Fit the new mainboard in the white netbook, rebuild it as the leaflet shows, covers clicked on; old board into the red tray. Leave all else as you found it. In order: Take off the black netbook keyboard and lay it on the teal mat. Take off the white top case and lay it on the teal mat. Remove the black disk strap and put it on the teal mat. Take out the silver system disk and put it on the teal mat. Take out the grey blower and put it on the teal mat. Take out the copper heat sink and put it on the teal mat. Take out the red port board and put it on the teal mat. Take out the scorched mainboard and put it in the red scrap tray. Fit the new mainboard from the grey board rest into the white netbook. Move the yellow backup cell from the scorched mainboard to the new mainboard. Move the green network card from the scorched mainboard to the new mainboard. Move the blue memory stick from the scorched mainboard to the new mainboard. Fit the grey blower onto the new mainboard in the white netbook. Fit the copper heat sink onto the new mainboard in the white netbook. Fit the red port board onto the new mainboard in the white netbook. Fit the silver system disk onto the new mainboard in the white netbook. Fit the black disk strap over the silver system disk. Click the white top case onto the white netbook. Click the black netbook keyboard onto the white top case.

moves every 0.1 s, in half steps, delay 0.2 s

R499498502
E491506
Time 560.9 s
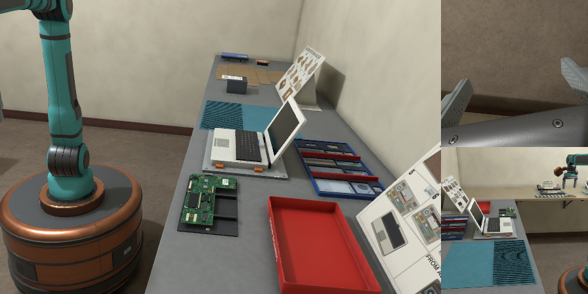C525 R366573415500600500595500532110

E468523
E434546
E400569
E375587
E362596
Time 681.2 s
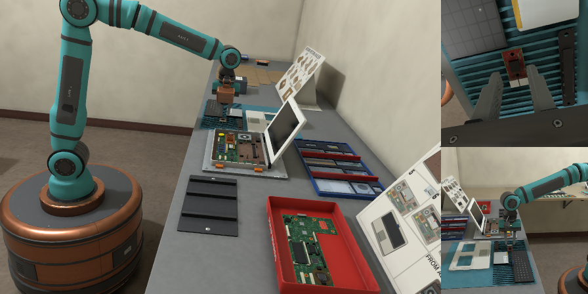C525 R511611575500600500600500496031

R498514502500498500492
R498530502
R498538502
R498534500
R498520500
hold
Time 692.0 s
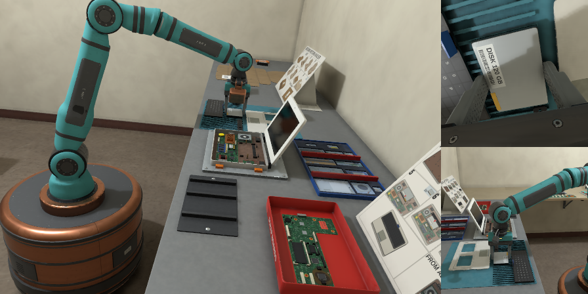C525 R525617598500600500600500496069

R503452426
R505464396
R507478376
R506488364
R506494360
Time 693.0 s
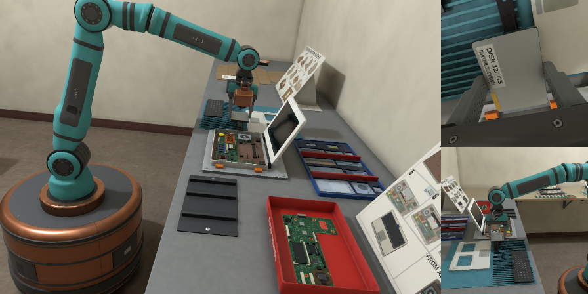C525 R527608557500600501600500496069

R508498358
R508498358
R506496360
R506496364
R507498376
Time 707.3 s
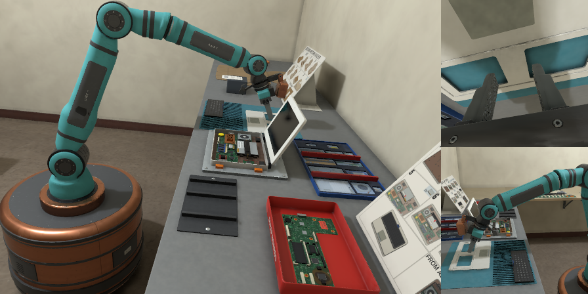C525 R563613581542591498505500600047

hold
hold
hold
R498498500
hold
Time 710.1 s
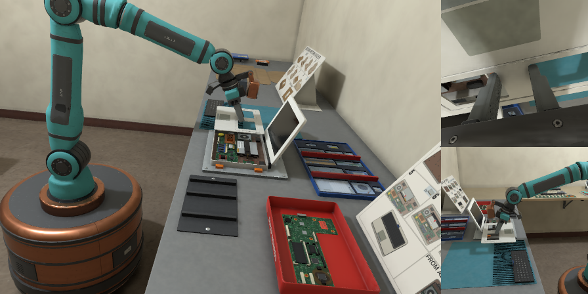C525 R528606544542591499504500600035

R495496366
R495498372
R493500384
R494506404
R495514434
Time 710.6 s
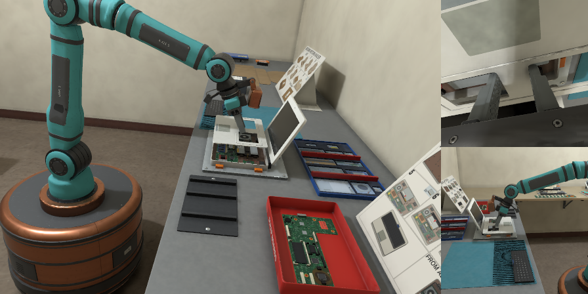C525 R527606516542591498504500600035

R496522462
R497518482
hold
hold
hold
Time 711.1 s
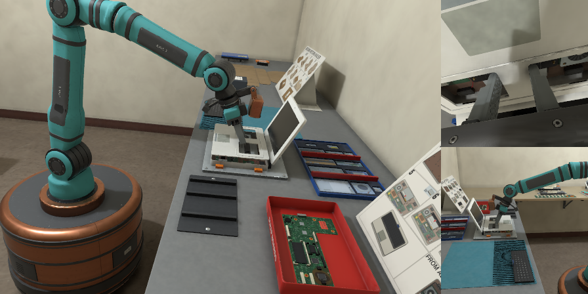C525 R527609503542591498504500600035

hold
R496500502
R496506502
R498510502
R498514502
R498514500
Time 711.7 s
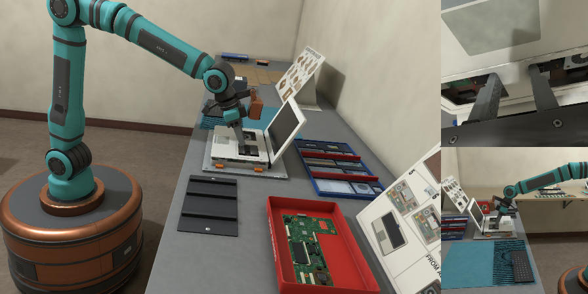C525 R527611502542591498504500600035

R498514500
R498514500
R498518500
R498524502
R498530502
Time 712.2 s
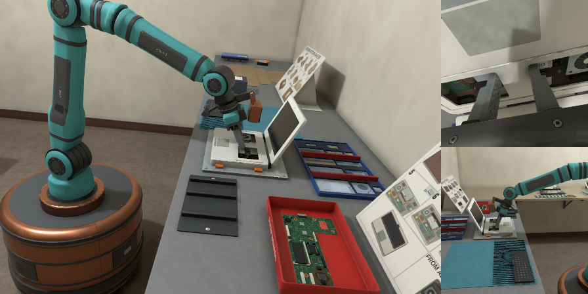C525 R527613502542591498504500600035

R498532502
hold
R498524502
R498514500
R498506500
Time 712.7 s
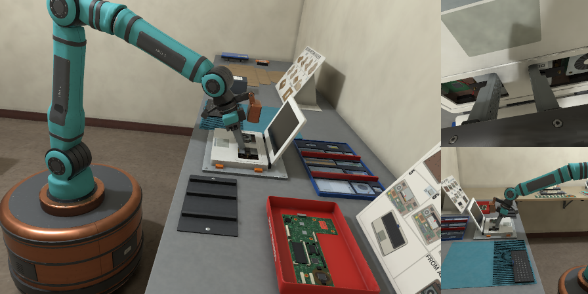C525 R527613502544590498504501600035

R498498500
hold
R498496500
hold
hold
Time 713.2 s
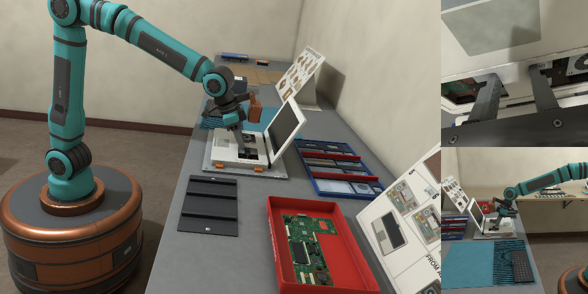C525 R527613502543590498504500600035

R498496502500500500500
hold
hold
hold
R498496500500500500512
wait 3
R496492502500502500500
R496476506500504500500
R495464520502510502500
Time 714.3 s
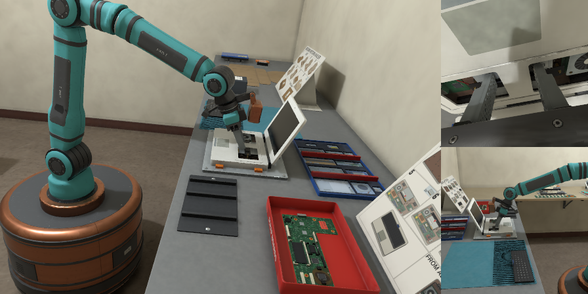C525 R527613502542591498504500600047

R492462548504522504500
R487470577508532507500
R485480602509542509500
R482490612512546510500
R481496618510548510500
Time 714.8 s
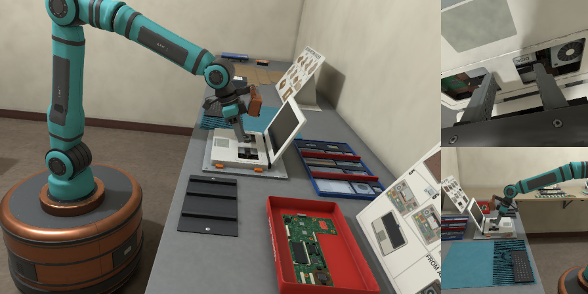C525 R526608508540591496514498599047

R481498619511548509500
R481498621512548509500
R481498622513548510500
R479498621512548510500
R479498620512548512500
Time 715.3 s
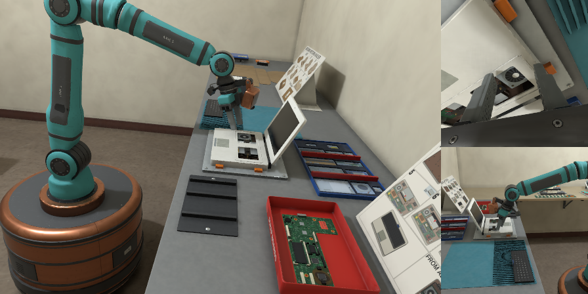C525 R523607531532594491546493589047

R480498621512548511500
R481498622513548510500
R481500622512548510500
R481500621512548511500
R481500623511548512500
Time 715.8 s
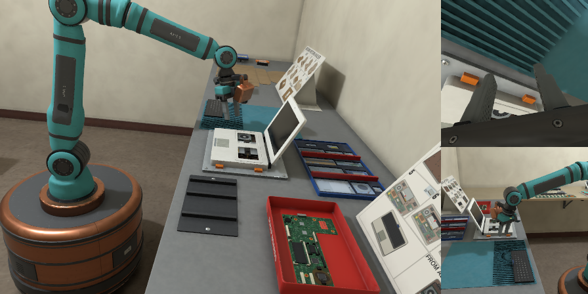C525 R519607556521597490573491568047

R481498623512548511500
R480498623513548510500
R480498624512548511500
R481500624511548509500
R482500623511548510500
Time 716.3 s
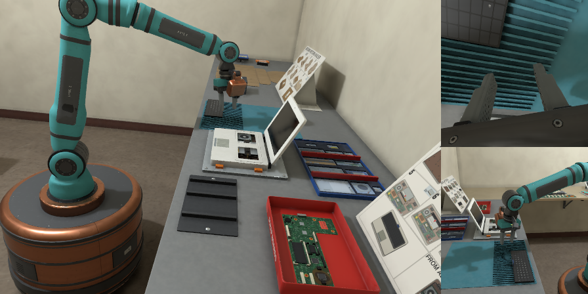C525 R516607580511599492592493538047

R482500615512544509500
R484504603511540508500
R488506583509532507500
R490506561508524507500
hold
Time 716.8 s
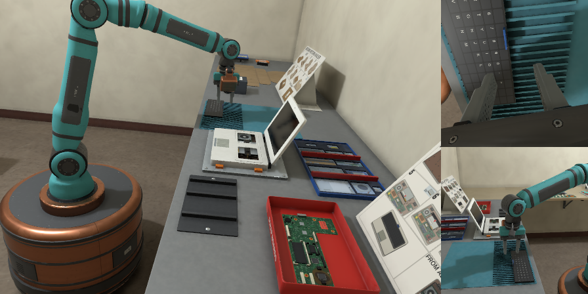C525 R512608604503600497600497507047

R496502516
R496498506500502500500
R498498502
hold
R498500500500500500475
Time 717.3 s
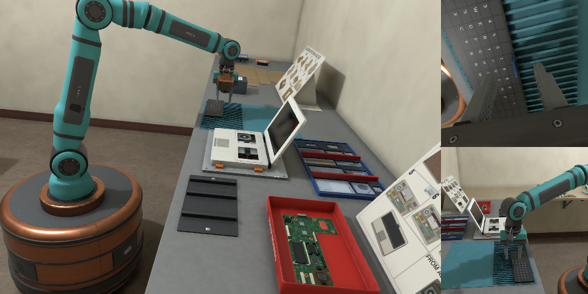C525 R511609612500600500600500496047

R498514500
R498530500
R498542500
R498540500
R496528500
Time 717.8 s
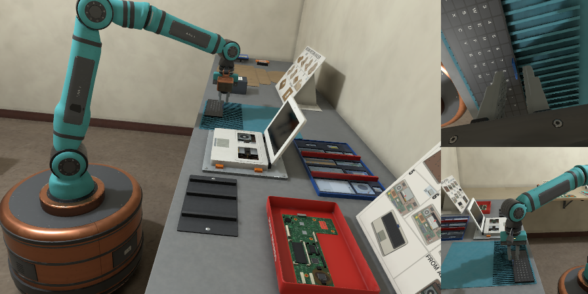C525 R511611612500600499600500496022

R498514500
hold
hold
hold
R498498500500500500478
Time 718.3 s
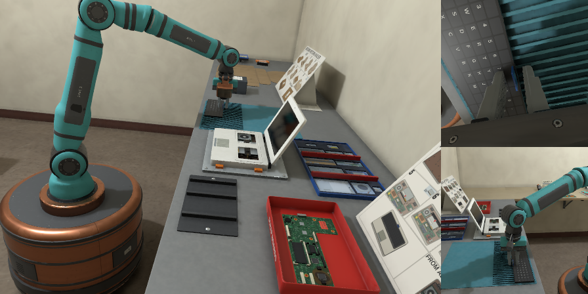C525 R511617612500600500600500496022

hold
hold
hold
R498496502
R498484500
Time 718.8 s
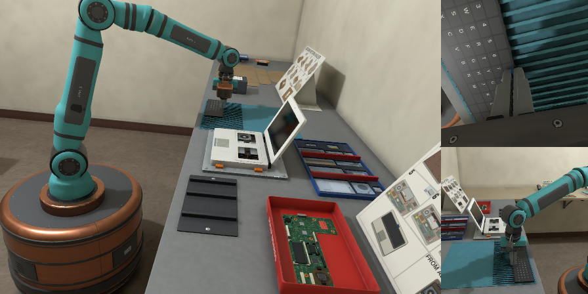C525 R511617612500600500600500496001

R498466498
R501446486
R507432468
R515436435
R522450407
R529468383
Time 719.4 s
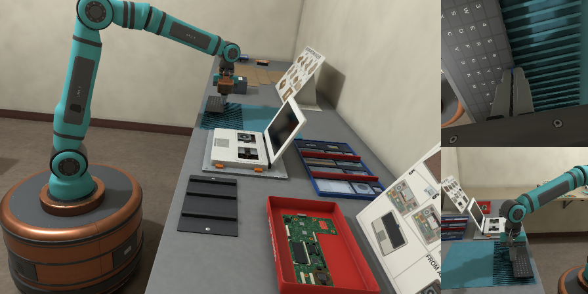C525 R512611610500600500600500496001

R533484373
R532492367
R532496365
R532496365
R532498365
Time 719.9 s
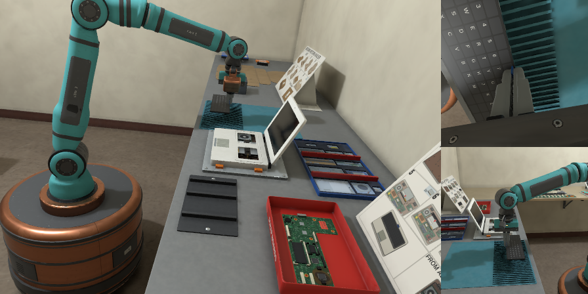C525 R518604588500600500600500496001

R532498365
R535498364
R534496364
R535496364
R532496365
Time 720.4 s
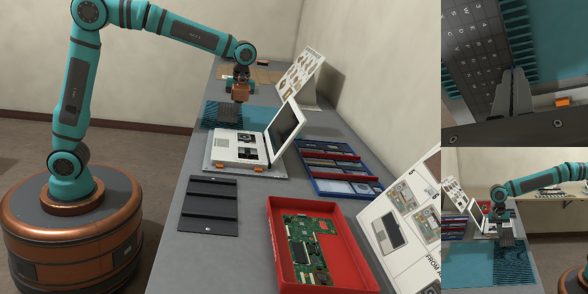C525 R525604560500600500600500496001

R533496367
R533498367
R533496367
R533498369
R531498373
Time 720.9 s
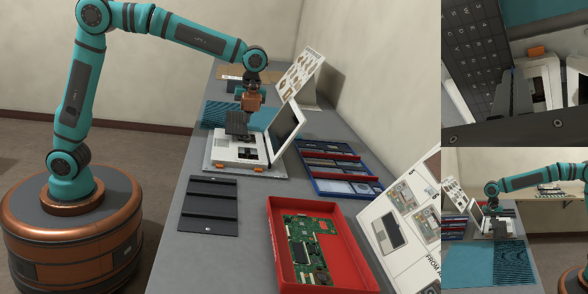C525 R532604533500600500600500496001

R527500387
R524504403
R517510429
R510516454
R503514476
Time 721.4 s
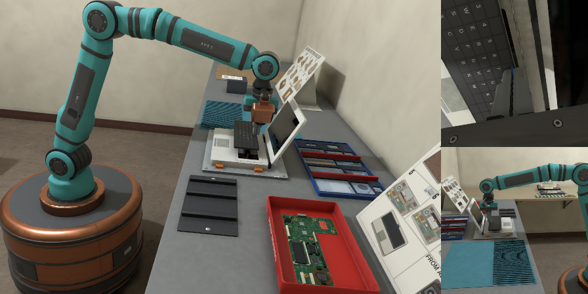C525 R538605508500600500600500496001

hold
hold
hold
hold
R498502500
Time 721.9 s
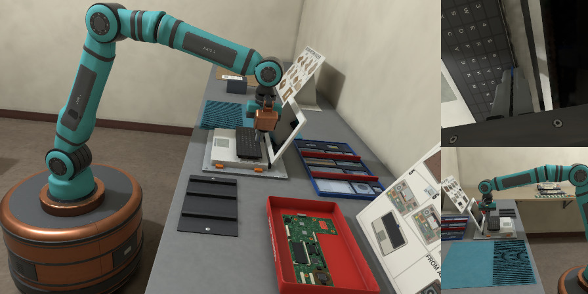C525 R540607502500600500600500496001

R498506500
R498512500
R498514500
R498514502
R498512502
R498512502
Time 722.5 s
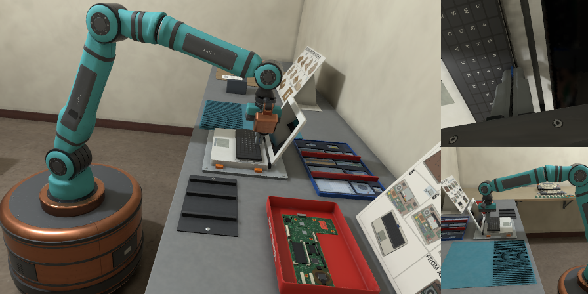C525 R540610502500600500600500496001

R498516500
R498522500
R498526500
R498526500
hold
R498518500
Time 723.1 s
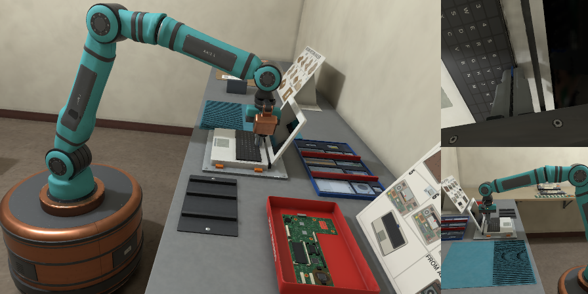C525 R540611502500600500600500496001

R498512500
R498504500
R498498500
hold
hold
hold
R496496502
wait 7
R498496502500500500535
hold
hold
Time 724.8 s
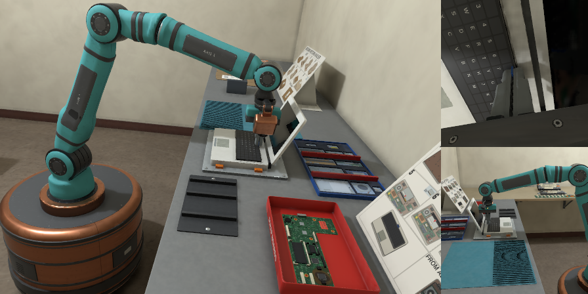C525 R540611502500600500600500496001

hold
R498494500
R498480500
R496464500
R490444498
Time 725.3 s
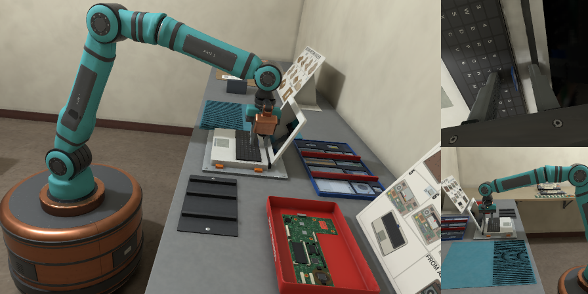C525 R540611502500600500600500496036

R476432497
R452426494
R426424491
R409430490
R403436488
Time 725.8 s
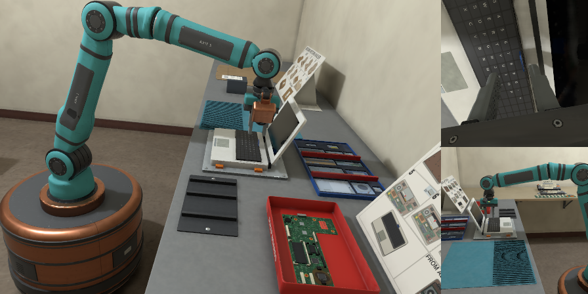C525 R536600501500600500600500496036

R409446488
R419454489
R436464493
R450470494
R470482497
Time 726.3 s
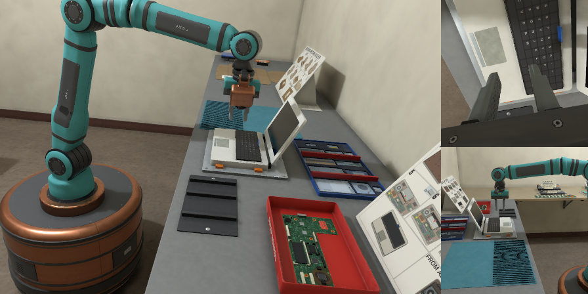C525 R518588499500600500600500496036

hold
hold
hold
hold
hold
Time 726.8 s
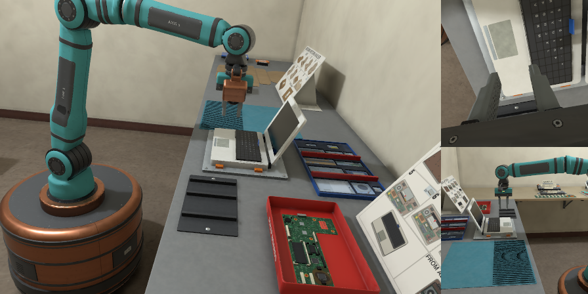C525 R514586498500600500600500496036

hold
hold
hold
hold
hold
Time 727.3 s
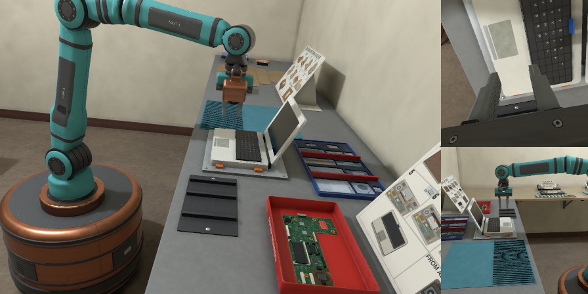C525 R514586498500600500600500496036

done
